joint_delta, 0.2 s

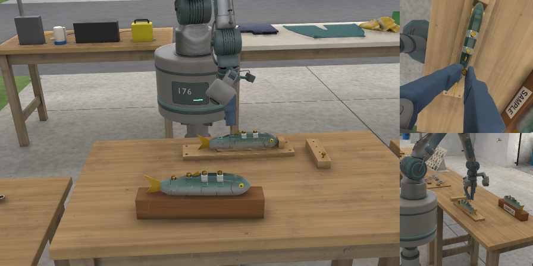R joints -22 37 121 7 19 93, 466 182 119, 4 6 -100, 98 19 5, 10. Torso joints 314. Base. Camera 1603 260 631, -89 -14 -44, -14 99 -2

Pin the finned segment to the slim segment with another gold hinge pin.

R498507501496489504498 B500500500
